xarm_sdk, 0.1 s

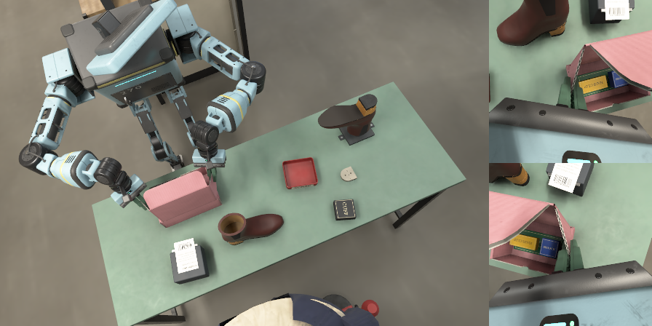R 618 -131 179, 39 18 -90, 43 -90 0, 3. L 619 138 181, 39 -18 -90, -42 -91 0, 3. Base. Camera 1157 187 1376, -42 6 -91, 36 93 -10
right.set_servo_cartesian([618.4, -131.1, 178.7, 179.8, -25.3, 25.4])
right.set_gripper_position(21)
left.set_servo_cartesian([618.5, 138.0, 181.1, -179.9, -25.4, -25.0])
left.set_gripper_position(21)
base.move(0.0, 0.0, 0.0)

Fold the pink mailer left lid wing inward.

right.set_servo_cartesian([615.4, -120.7, 178.8, 180.0, -25.0, 13.0])
right.set_gripper_position(39)
left.set_servo_cartesian([615.1, 127.1, 181.3, -179.9, -25.1, -13.0])
left.set_gripper_position(39)
base.move(0.1, 0.1, 0.0)
